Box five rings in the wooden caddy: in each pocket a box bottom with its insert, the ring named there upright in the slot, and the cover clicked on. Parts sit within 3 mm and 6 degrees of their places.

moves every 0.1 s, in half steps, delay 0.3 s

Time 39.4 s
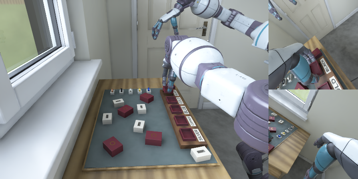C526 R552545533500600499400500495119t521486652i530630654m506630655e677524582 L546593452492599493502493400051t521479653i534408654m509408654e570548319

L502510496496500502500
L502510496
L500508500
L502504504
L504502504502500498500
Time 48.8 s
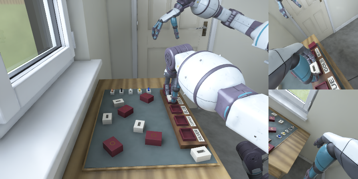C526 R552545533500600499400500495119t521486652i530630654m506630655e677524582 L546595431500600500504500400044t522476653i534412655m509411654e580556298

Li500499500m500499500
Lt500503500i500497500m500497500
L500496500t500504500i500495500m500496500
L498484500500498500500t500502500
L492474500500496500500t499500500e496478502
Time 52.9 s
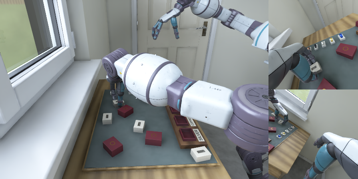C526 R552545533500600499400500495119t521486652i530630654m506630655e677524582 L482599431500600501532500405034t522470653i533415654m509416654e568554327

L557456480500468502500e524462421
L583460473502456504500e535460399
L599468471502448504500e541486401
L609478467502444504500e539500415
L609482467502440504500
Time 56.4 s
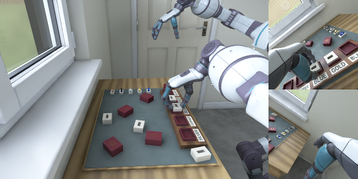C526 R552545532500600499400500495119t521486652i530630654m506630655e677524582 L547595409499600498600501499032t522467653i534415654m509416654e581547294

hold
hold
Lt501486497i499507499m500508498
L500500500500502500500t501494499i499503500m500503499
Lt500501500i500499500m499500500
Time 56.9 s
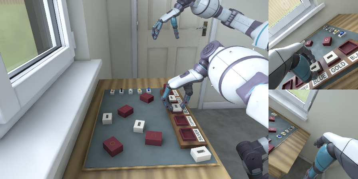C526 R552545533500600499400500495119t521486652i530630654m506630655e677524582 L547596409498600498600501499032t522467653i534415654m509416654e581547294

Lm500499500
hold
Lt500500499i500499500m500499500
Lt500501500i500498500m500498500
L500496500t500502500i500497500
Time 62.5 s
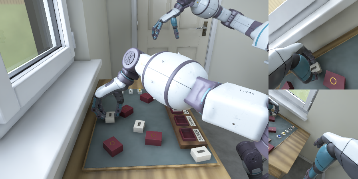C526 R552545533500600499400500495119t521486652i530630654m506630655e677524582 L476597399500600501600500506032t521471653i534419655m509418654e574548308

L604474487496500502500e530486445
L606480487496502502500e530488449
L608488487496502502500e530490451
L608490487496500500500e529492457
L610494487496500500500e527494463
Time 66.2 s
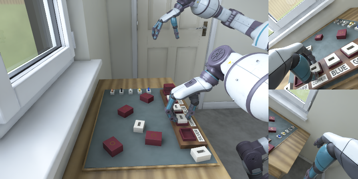C526 R552545533500600499400500495119t521486652i530630654m506630655e677524582 L547596389499600500600501506032t521471653i534419654m509418654e595548277

Lt500499500i500498500m500498500
L500500500t500501500
Lt500504500i500494500m500494500
L500496500i500491500m500494500e500490498
L500484500i500494500
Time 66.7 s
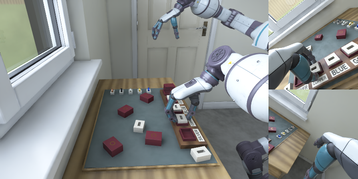C526 R552545533500600499400500495119t521486652i530630654m506630655e677524582 L547596389499600500600501505036t521473653i534418655m509417654e595548276

L498472500t500499500
L474470497500506500500t500498500
L444478494500514498500t500499500i500499500m500498500
L416488491500520498500e506492492
L400496489500522500500e502496498
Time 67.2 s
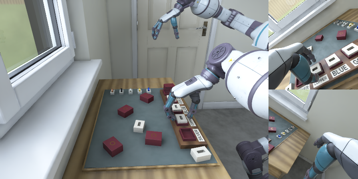C526 R552545533500600499400500495119t521486652i530630654m506630655e677524582 L547593389499600500600501505046t521476653i534410655m509410654e595545276

L392504487502520500500e498502502
L394510489502518500500e492508508
L406514491502516500500e488510512
L420514493500514502500e490510510
L440516494500510502500e492510508
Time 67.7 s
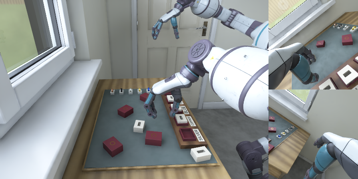C526 R552545533500600499400500495119t521486652i530630654m506630655e677524582 L526590387500600499599499489046t521475653i534409655m509408654e595544276

L460516497
L478514499502502502500
L488510500
L494504498
hold
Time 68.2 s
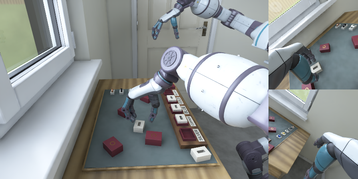C526 R552545533500600499400500495119t521486652i530630654m506630655e677524582 L508594385501600500598499479047t521475653i534409655m509408654e592546280

hold
L500500500
L500502500
L500508500
L500514500
L500518500
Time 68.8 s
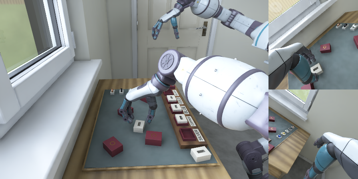C526 R552545533500600499400500495119t521486652i530630654m506630655e677524582 L506595385500600500598500479047t521475653i534409655m509408654e592547280

L500518500t500498500i500502500m500502500
L502516500t500495500i500506500m500505500
L502512500t500495500
Lt500495500i500506500m500505500
Lt500496500i500506500m500505500
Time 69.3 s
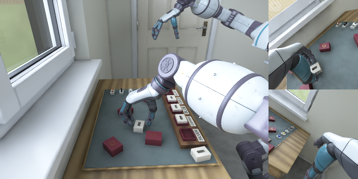C526 R552545533500600499400500495119t521486652i530630654m506630655e677524582 L506598385500600500598500479046t521475653i534409655m509409654e592549280

Lt500496500i500506500m500505500
L500502498t500497499i499502499m500501499
Lt501490497i499504498m500503498
L500502500t501483496i499507498m500506498
L500498500t501482496i499508498m500507498
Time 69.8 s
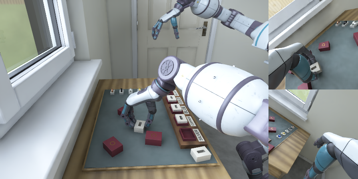C526 R552545533500600499400500495119t521486652i530630654m506630655e677524582 L507600386500600501598500479034t521470654i534417655m509415655e592550280

L500486500i499509498m500508498
L504474498
L520460493498496502500e510476486
L542456485498492504500m499508497e517472479
L565458476498488504500e531476465
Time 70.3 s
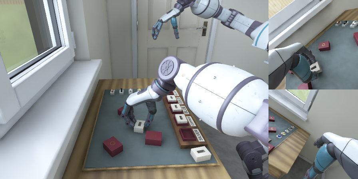C526 R552545533500600499400500495119t521486652i530630654m506630655e677524582 L507599385500600500598500479032t521468653i534417655m509415654e592549280

L581468471498486504500e537482461
L587476467496484504500e539486461
L589482467494484504500e539488461
L591488467494484504500e539492463
L591496467494484504500e537494467
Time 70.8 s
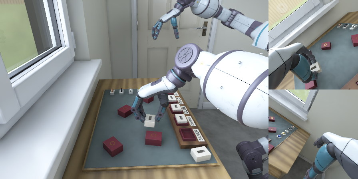C526 R552545533500600499400500495119t521486652i530630654m506630655e677524582 L518590381497600499599503486032t521468653i534417655m509416654e598544273

L581500471496486502500e531496475
L567504476496488502500e523498481
L549510482496490500500e516502486
L534514487496492500500e508502494
L516512494
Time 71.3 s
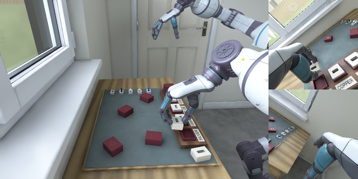C526 R552545533500600499400500495119t521486652i530630654m506630655e678524582 L540587372492600495600508500032t521468653i534417655m509416654e608542264

L506512498
hold
hold
hold
L502504502
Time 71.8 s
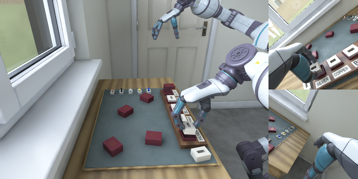C526 R552545533500600499400500495119t521486652i530630654m506630655e677524582 L548589369491599493599509505032t521468653i534417655m509416654e611543262

L504510502502500502500
L504512502
L502508500500500502500
L502504502
L504502506
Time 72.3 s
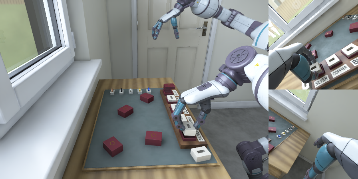C526 R552545533500600499400500495119t521486652i530630654m506630655e677524582 L549591369491599493599509505032t521468653i534417655m509416654e611544262

L502504502506500494500
L496508498510500490500
L494514492510500488500
L494516494510500490500
L496514496506500494500
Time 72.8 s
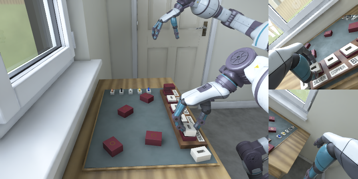C526 R552545533500600499400500495119t521486652i530630654m506630655e677524582 L549592370493600495600508505032t521468653i534417655m509416654e611545262

L498508500
L500504500
hold
hold
hold
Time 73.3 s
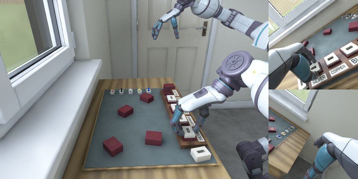C526 R552545533500600499400500495119t521486652i530630654m506630655e677524582 L548595369499600500600501505032t521468653i534417655m509416654e613547260

L500500500500502500500t501492498i499505499m500504499
Lt501500500i500501500m500501500
L500500500500502500500t500501500i500499500m500499500
hold
Lt499500500i500499500m500499500
Lt500501500i500499500m500499500
Lt500504500i500495500m500495500
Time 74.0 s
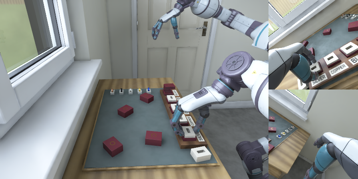C526 R552545533500600499400500495119t521486652i530630654m506630655e677524582 L548596369499600500600501504034t522470653i534416655m509415654e614547260

L500496498t500505500i500494500m500495500
L502484498500498500500t500503500i500496500
L504474492500496500500m500499500
L511476466500490498500e525482481
L516484437500484498500t500501500i500499500m500499500e551484464
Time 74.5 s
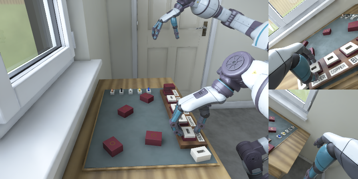C526 R552545533500600499400500495119t521486652i530630654m506630655e677524582 L548595369499600500600501504042t521473653i534411655m509410654e614547260

L522498421500482498500t500505500i500495500m500496500e565492460
L522508425500482498500t500507500i500493500m500493500e563500464
L516518441500486496500e551504470
L511518462500490498500
L505518480
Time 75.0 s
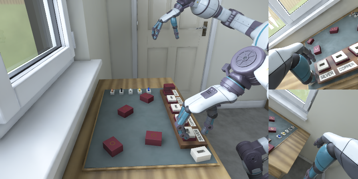C526 R552545533500600499400500495119t521486652i530630654m506630655e677524582 L551591359499600500599501514047t521476653i534408655m509408654e622544254

L502512494
hold
L500502500
hold
hold
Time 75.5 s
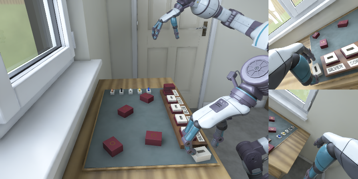C526 R552545533500600499400500495119t521486652i530630654m506630655e677524582 L554595350501600501598499521059t521481653i534403655m509402654e631545250

L500506500500498500500
L500512500
L500518500500498500500
L500520500t500496500i500502500m500502500
L500518500t500493500i500505500m500505500
L500512500i500505500
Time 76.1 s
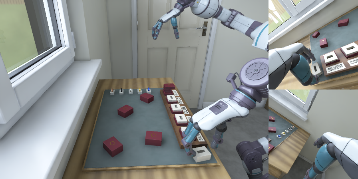C526 R552545533500600499400500495119t521486652i530630654m506630655e677524582 L554597349501600500598499522059t521481653i534403655m509402654e630545250

Li500506500m500505500
Lt500497500i500506500m500505500
Lt500502500i500501500m500505500
Lt500498500i500502500m500501500
Lt501490499i499504499m500502499
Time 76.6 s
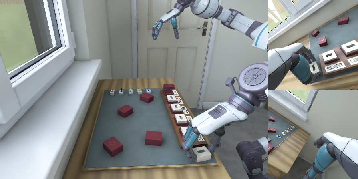C526 R552545533500600499400500495119t521486652i530630654m506630655e677524582 L554600349501600501597499523047t521475653i534408655m509408654e630547250

Lt502482497i499508498m500505498
L500498500t502482496i499509498m500507498
L500484500t501482496i499510498m500509498
L498466506500504500500
L497448526500514498500e482474509
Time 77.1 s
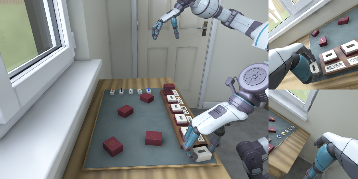C526 R552545533500600499400500495119t521486652i530630654m506630655e677524582 L554600349501600501597499523044t521474653i534410655m509409654e630547250

L496438550498524498500
L492440580498538498500
L489450602498550498500
L488460614498556498500e425480546
L488470618498558498500e424484550
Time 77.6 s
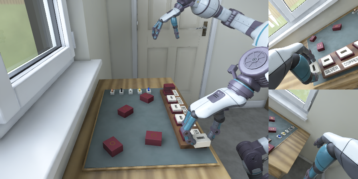C526 R552545532500600500400500495119t521486652i530630654m506630655e677524582 L554589356501600499599499511044t521474653i534410655m509410654e627543252

L490476620498560498500e422488558
L490482622498560498500e422494562
L488486622500560498500e424494568
L488492622500560500500e426500572
L490496622500562500500e426506580
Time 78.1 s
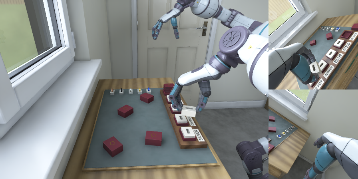C526 R552545533500600500400500495119t521486652i530630654m506630655e677524582 L551580385502600495592496462044t521474653i534410655m509410654e608539265

L490500622498562500500e427508586
L488502622498560500500e429508594
L490508622500560502500e435510596
L490514622500560502500
L490522618500558502500
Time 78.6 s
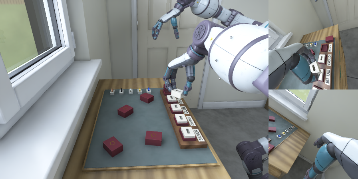C526 R552545532500600500400500495119t521486652i530630654m506630655e677524582 L548579416500600492559493420044t521474653i534410655m509410654e588538285

L491528604500552502500
L493534584500542502500
L496534554500528502500e480522553
L499532530500516502500e491516526
L500522512
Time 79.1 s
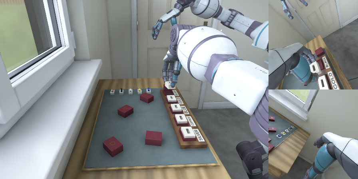C526 R552545533500600500400500495119t521486652i530630654m506630655e677524582 L546583445495600492514493401044t521474653i534410655m509410654e572543311

L500516504502502500500
hold
L500504500
hold
hold
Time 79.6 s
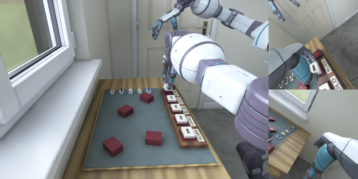C526 R552545533500600499400500495119t521486652i530630654m506630655e677524582 L546589451493599493503493400044t521474653i534410655m509410654e570547319

L502506498500500504500
L504512498500500506500
L504514500
L502510500
L502504504
L502502504
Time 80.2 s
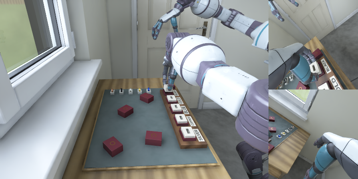C526 R552545533500600499400500495119t521486652i530630654m506630655e677524582 L546591451491599493503493400044t521474653i534410655m509410654e570548318

L500504502506498496500
L496508496510498490500
L494512492510500488500
L494516494508500490500
L496514498506500494500
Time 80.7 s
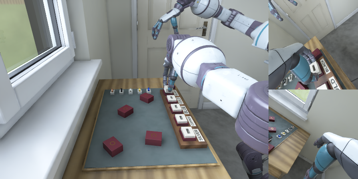C526 R552545533500600499400500495119t521486652i530630654m506630655e677524582 L546592452491599494504494400044t521474653i534410655m509410654e570549318

L500510500
L500504500
L500502500
hold
hold
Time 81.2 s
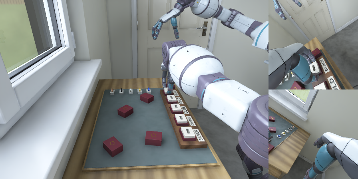C526 R552545533500600499400500495119t521486652i530630654m506630655e677524582 L546595451499600500504500400044t521474653i534410655m509410654e572555315

L500500500500502500500t501491499i500505500m499504499
Lt500499500i500501500m500501500
Lt500501500i500499500m500499500
hold
Lt500500499i500499500m500499500
Lt500501500i500499500m500499500
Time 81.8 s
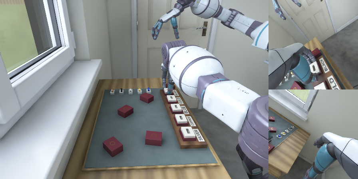C526 R552545533500600499400500495119t521486652i530630654m506630655e677524582 L546595451499600500503500400046t521475653i534410655m509409655e572556316

Lt500503500i500496500m500496500
L500498500t500503500i500495500
L500490500i500497500m500498500
L500484500500498500500
L500480500i500501500e498482500
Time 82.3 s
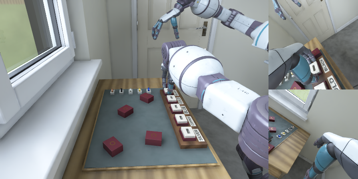C526 R552545533500600499400500495119t521486652i530630654m506630655e677524582 L546596451499600500503500400051t521478653i534406655m509406655e572556316

L500480500
L500484500
L500492500
L500496500
hold
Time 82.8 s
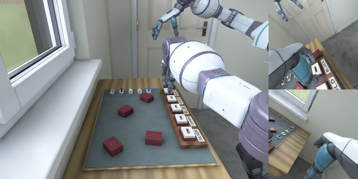C526 R552545533500600499400500495119t521486652i530630654m506630655e677524582 L546591451499600500504500400054t521479653i534405655m509405655e571553315

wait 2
Lt500501501i499498500m500501499
Lt500508502i497490502m499513494
Lt500520502i494478502m498531475
Lt501525500i491473499m499538452
Lt501526497i493477496m500525453
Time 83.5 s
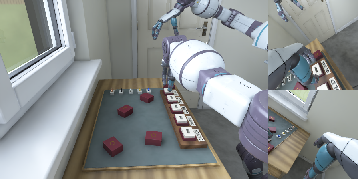C526 R552545533500600499400500495119t521486652i530630654m506630655e677524582 L546591451499600500504500400055t521480653i533404655m509406654e571552316

Li494487496m501509466
hold
Li498498499m500501493
Lm500501497
L498498502t500493502i499508502m500501498
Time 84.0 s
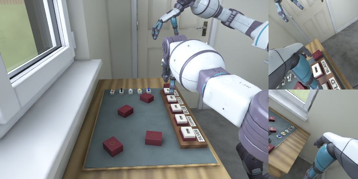C526 R552545533500600499400500495119t521486652i530630654m506630655e677524582 L546591451499600500504500400084t522512652i523371653m508445598e571552316

L488494506t500489502i499512502
L474490513t500487501i500514501
L455494525502498498500t500488500i500512500
L439502536504496498500t500491500i500510500
L423514542506494498500t500491499i500510499e486510550
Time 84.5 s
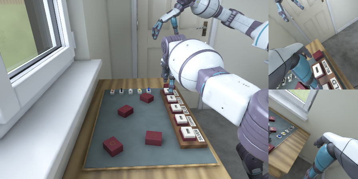C526 R552545532500600499400500495119t521486652i530630654m506630655e677524582 L544590451499600500504500400072t522505654i521380655m508446593e571552316

L419522545506494500500t500491499i500511493e486512554
L427532538t500490494i501511488e490520550
L445538530504498502500t501489487i502510484e493524540
L465538519504498502500t502489482i503509487
L480532511i502509492
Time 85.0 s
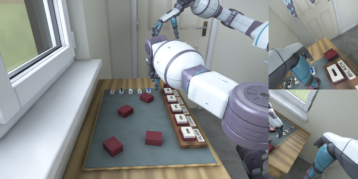C526 R552545533500600500400500495119t521486652i530630654m506630655e677524583 L527592461501600504508504400047t522490653i522399651m508446593e568554328

L492524504t501494492i501503497
L498512502t500495497i500503500
L500506500t500497499i500503500
L500502500
Lt500498500
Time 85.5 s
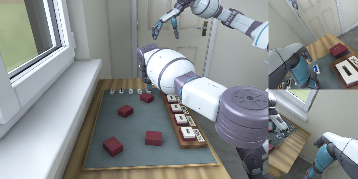C526 R552545532500600499400500495119t521486652i530630654m506630655e677524582 L520600465501600506508506401026t524475634i525412635m508446593e567559334

Lt500495500i500501500
Lt500497499i500503499m500500499
Lt500499500i500501500m501500500
L500500500500498500500m501500500
Lt500497499i500503499m500500499
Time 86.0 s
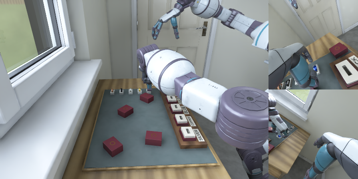C526 R552545533500600499400500495119t521486652i530630654m506630655e677524582 L520600465500600506508506401020t524470633i525415635m508446593e567560334

Lt500498500i500499500m499500500
hold
hold
L500506500
L500514500
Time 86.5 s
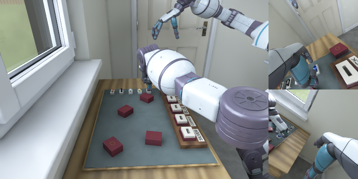C526 R552545533500600499400500495119t521486652i530630654m506630655e677524582 L520600465500600506509506401016t524468633i526417634m508446592e567559334

L500520500
L500518500t500499500i500501500
L500514500t500496500i500504500
L500508500
L500504500t500496500i500504500
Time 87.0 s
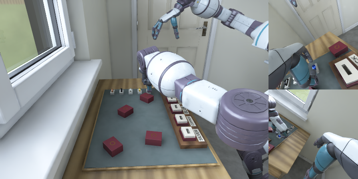C526 R552545533500600499400500495119t521486652i530630654m506630655e677524582 L520603465500600506509506401017t524468633i526415635m508446593e567561334

Li500504500
Li500504500
Lt500498500i500505500
Lt500502500i500505500
Lt500503500i500505500
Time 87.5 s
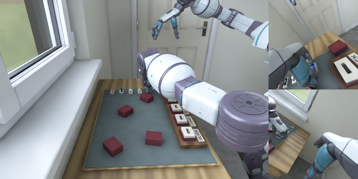C526 R552545533500600499400500495119t521486652i530630654m506630655e677524582 L520604465500600506509506401010t524464633i526421635m508446593e567562334

Lt500501500i500500499
Lt500496499i500502499m500500499
Lt501492497i501505497m501501496
hold
Lt501493498i501507498m500500496
